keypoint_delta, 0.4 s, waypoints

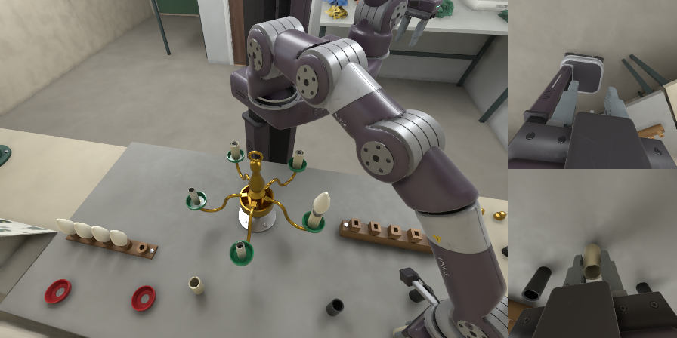R 317 620 55, -1 100 1, -86 -1 -51, 26. L 525 340 875, -1 100 0, 57 0 -82, 42. Base. Camera 670, -2 76 65, 100 3 0

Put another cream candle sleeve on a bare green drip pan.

R393409537480501486521501521 L500500500 B500500500
